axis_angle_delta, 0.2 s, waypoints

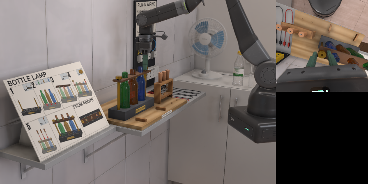R 512 -318 209, 0 0 -100, 37 93 0, 35. Camera 1042 1489 586, -26 -93 -26, -97 26 2

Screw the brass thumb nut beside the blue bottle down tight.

position: 0.0 0.0 0.0; rotation: -0.01 0.01 1.00 29.0
